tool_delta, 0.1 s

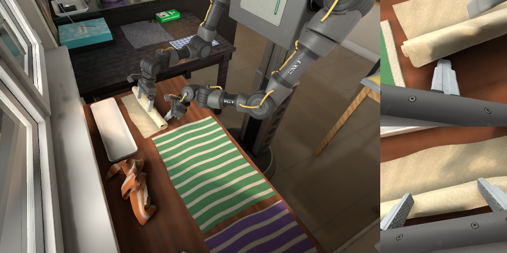R -245 745 804, -29 94 -19, -55 0 84, 110. L -126 781 731, -61 79 0, 0 -1 100, 0. Camera 1606, -1 76 65, 100 1 0

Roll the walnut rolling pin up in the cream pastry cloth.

R500499493500500500500 L500500500500500500501
